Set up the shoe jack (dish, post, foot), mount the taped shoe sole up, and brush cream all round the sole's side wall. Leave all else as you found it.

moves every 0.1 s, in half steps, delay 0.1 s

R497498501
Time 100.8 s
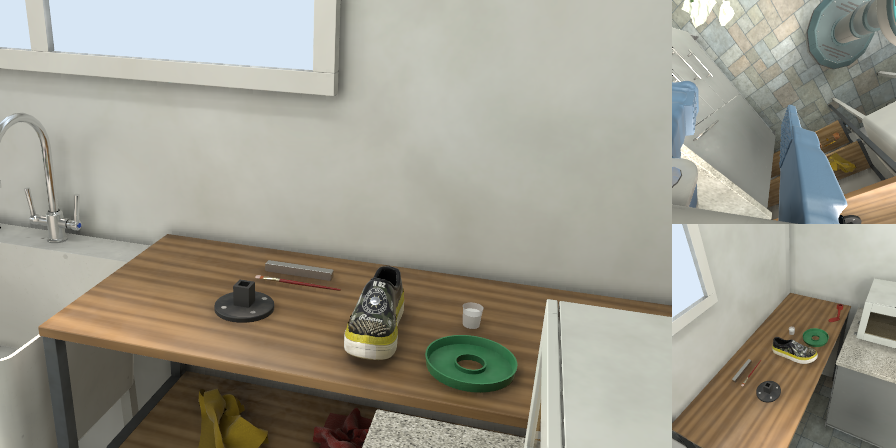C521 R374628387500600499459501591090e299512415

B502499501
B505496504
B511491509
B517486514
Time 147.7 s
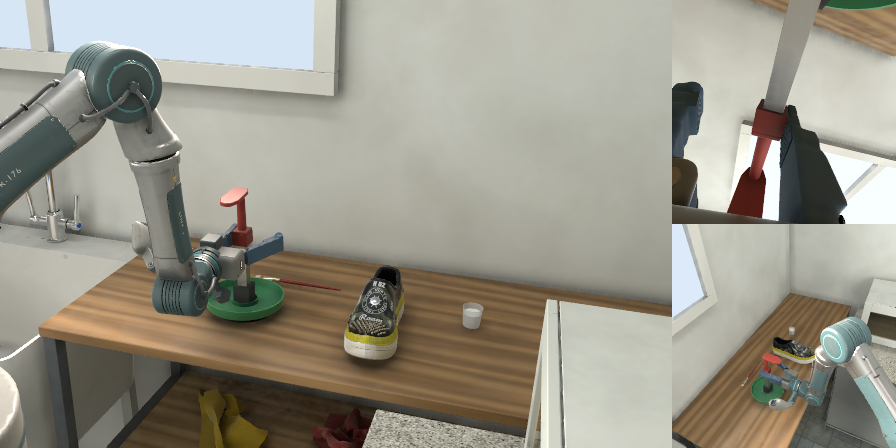C521 R451633579524493597403500524090e419546500

hold
R497498498
R493500493
R489502484
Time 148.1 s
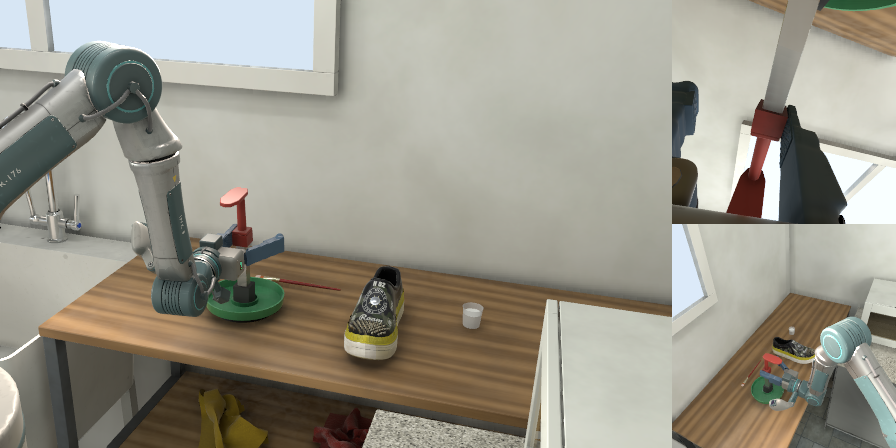C521 R451633579524493597403500524090e419546499

R487500473
R485500460
R482500446
R491498440499500497500
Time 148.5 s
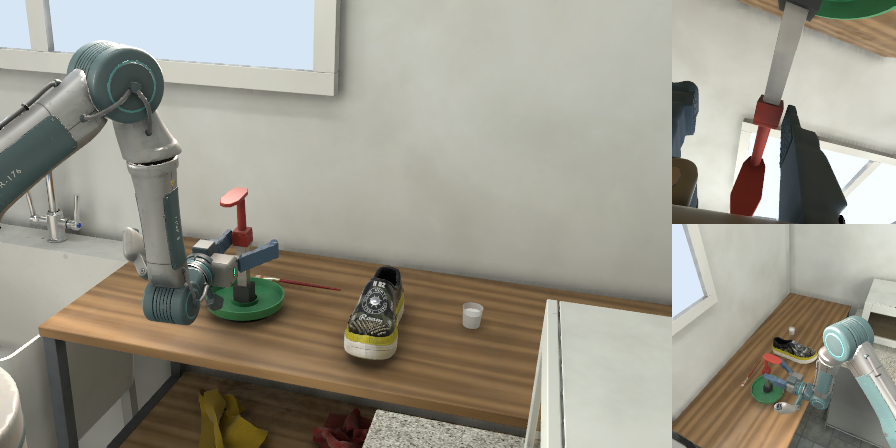C521 R448634572524493597403500524090e420546498

R512492439500504493500
R541484446497506482500
R566476464490502463500
R576474482481498448500
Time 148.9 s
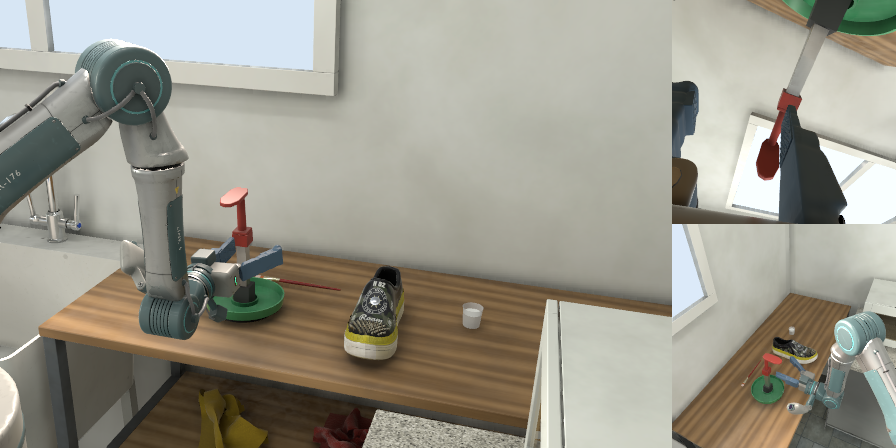C521 R454632560526493596404510527090e425544490

R567478491476496440500
R554482494475494439500
R546486494472494440500
R545488493472494440500
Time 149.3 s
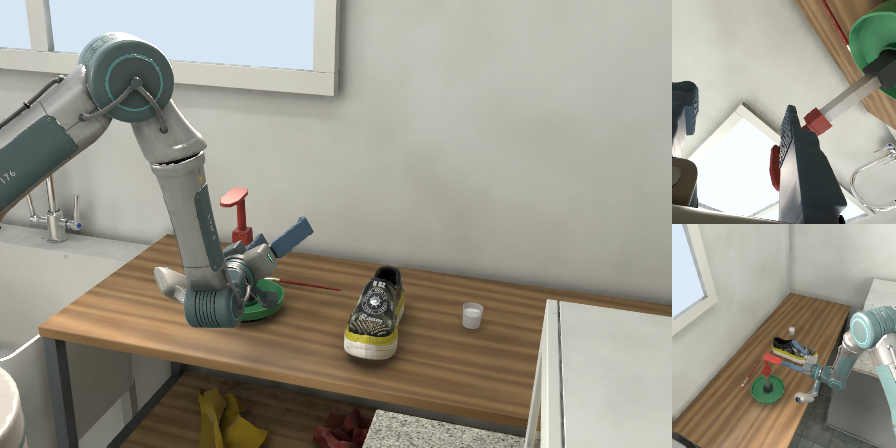C521 R468629558520498598419556518090e428541480

R545490493474492441500
R545492493473490442500
R545496493473490442500
R545498493473490442500
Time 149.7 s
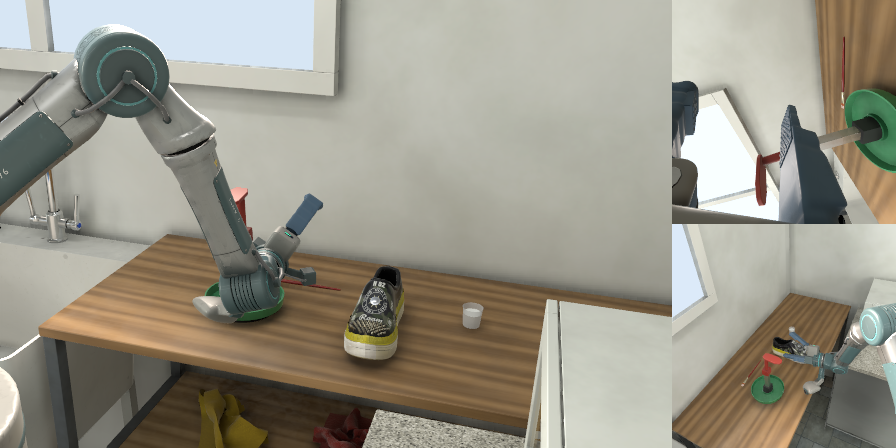C521 R479627557515510598452588499090e429538474

R545500493473490442500
R543502492473488442500
R543504492473488442500
R543508492473486442500
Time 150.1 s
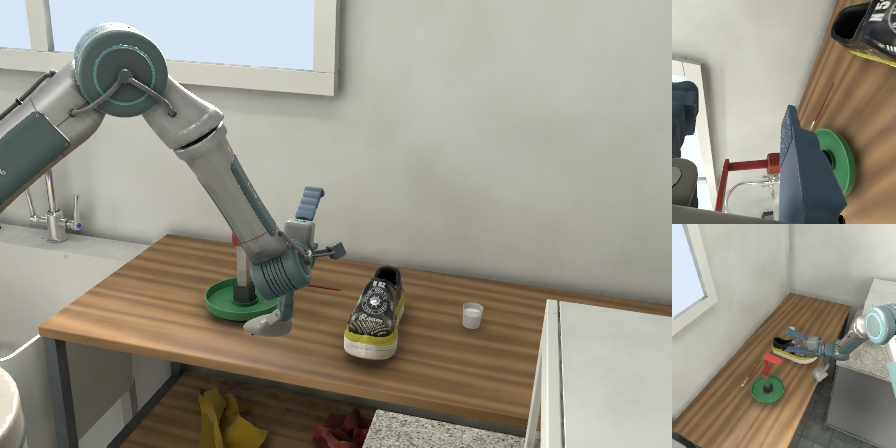C521 R489628556513523596496597477090e429537471

R542510493472484444500
R542510493472484444500
R540512492472484444500
R541516491470482446500
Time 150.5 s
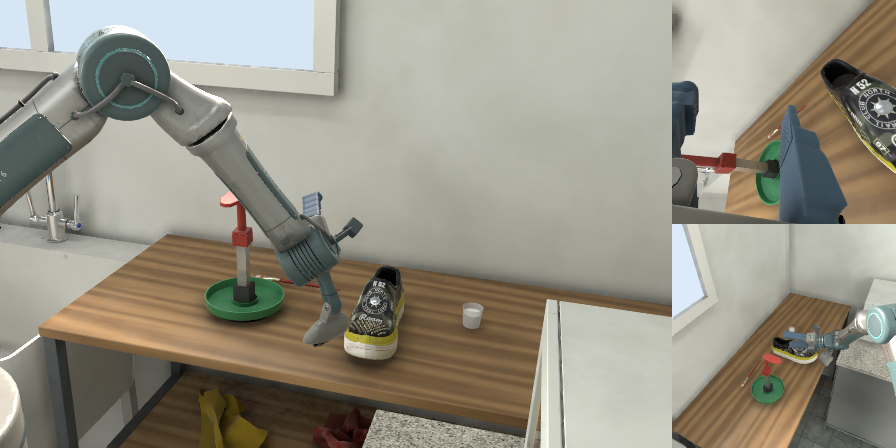C521 R499631554514536592541583461090e431538470

R541516491470480446500
R540518492470480446500
R540518492469480447500
R541518491469478447500
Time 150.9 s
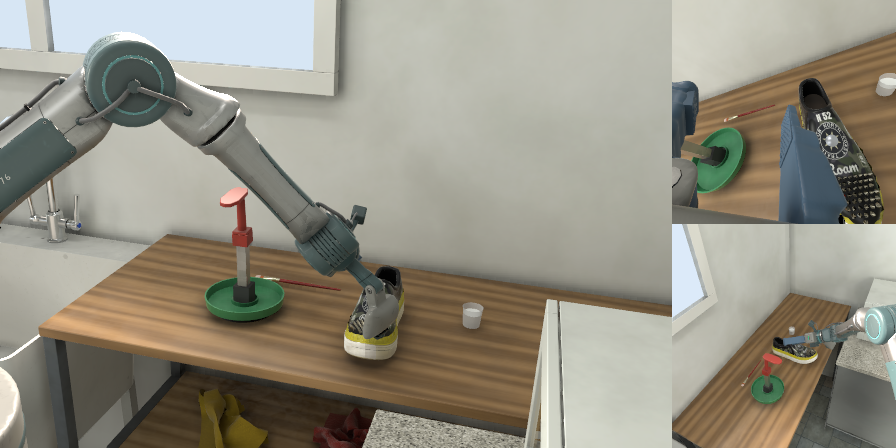C521 R509636553518549585576548456090e432540470

R547520489468478446500
R556528490468480449500
R568540493473482457500
R568548498481486467500
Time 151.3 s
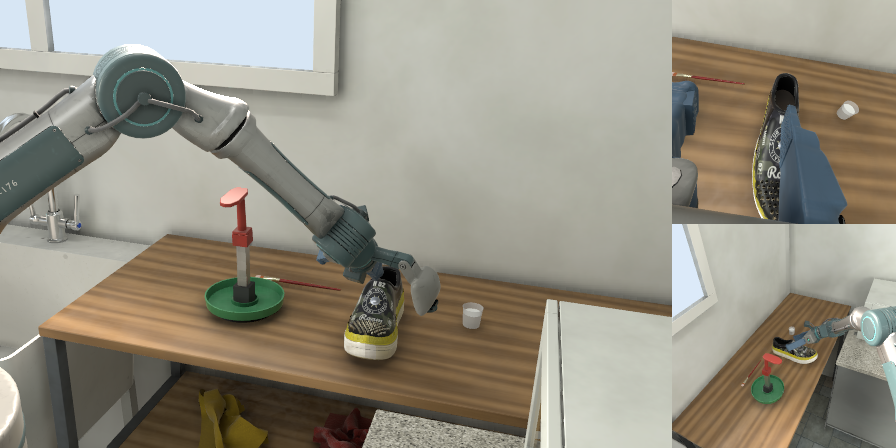C521 R523643551527560575594501466090e436547473

R544544505490494482500
R516528508
R500510504
hold
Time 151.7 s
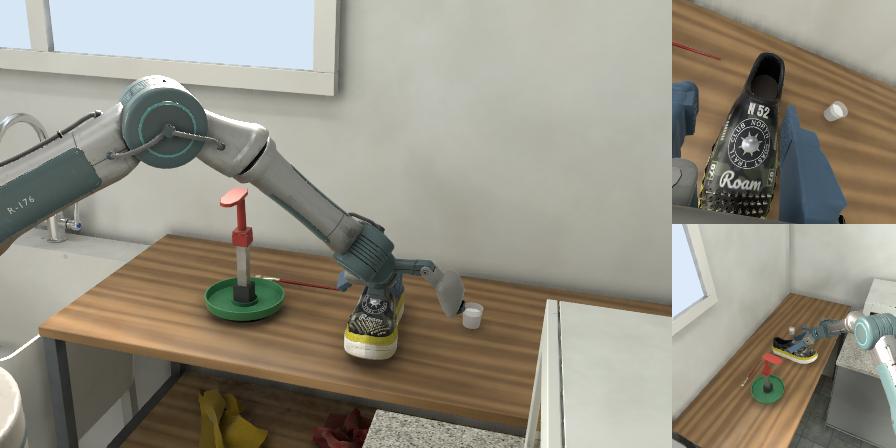C521 R530650553529561573595492469090e440554475

R497498498
hold
hold
R499504497500504500500
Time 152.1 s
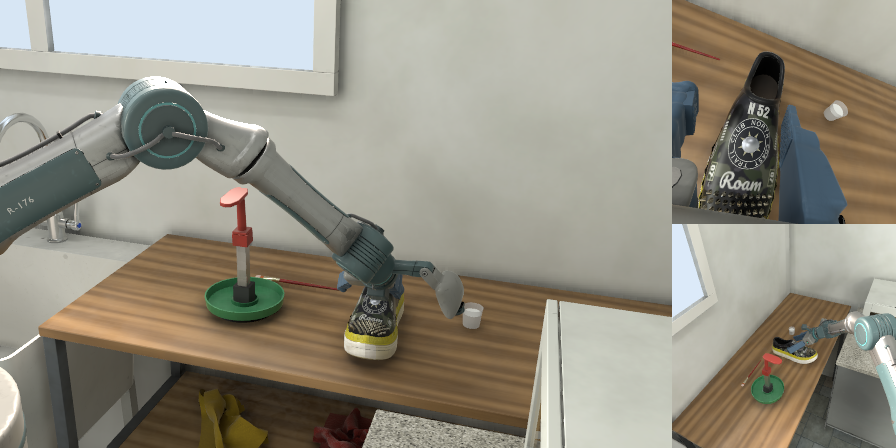C521 R530651552530561573595492469090e440554475

R502514497501506498500
R503526502501506498500
R505532508
R505530510
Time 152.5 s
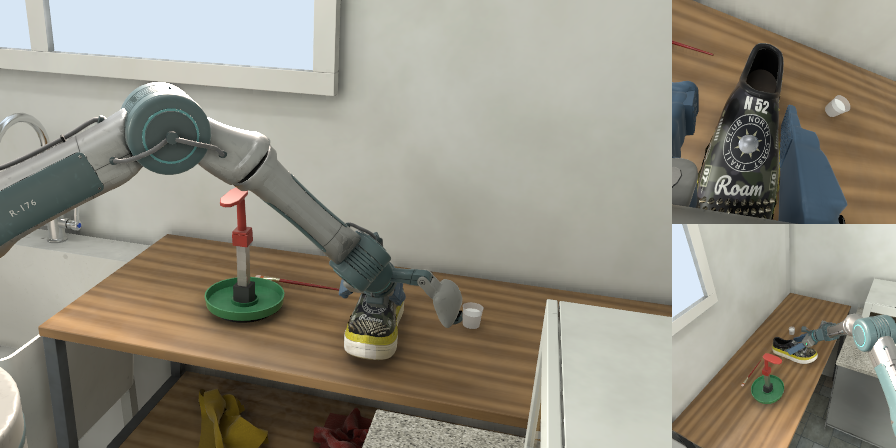C521 R531655553533561572593492465090e441556476

R504528509
R500516507
R498510503
hold
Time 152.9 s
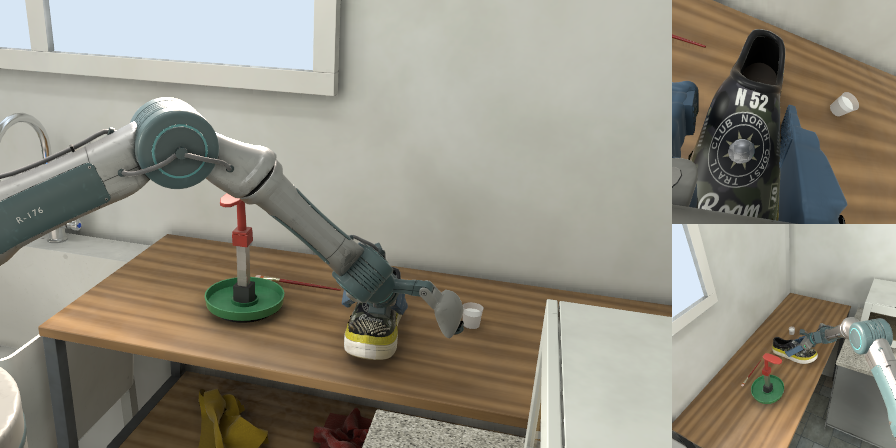C521 R533661555533561572593491465090e443562477

hold
hold
R494500501
R494500501500500500460
R496500502500500500460
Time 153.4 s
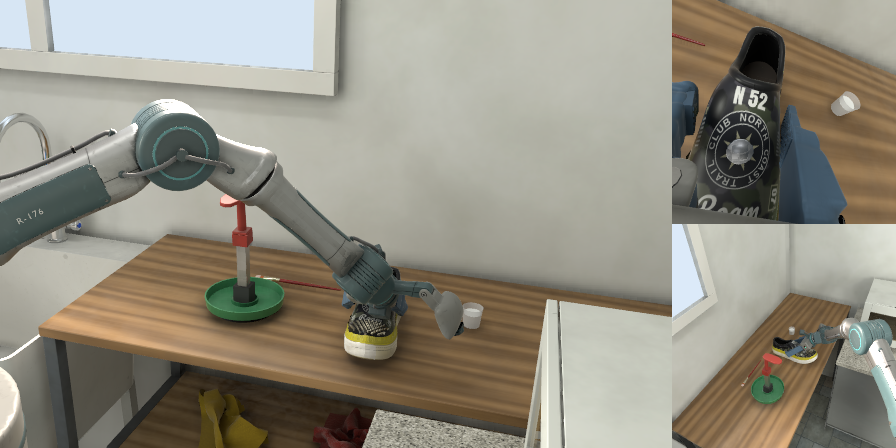C521 R533661555533561572593491465090e443562478

R496498502500502500460
R497498501500502500490
R497498501501500498490
R496494500501500498490
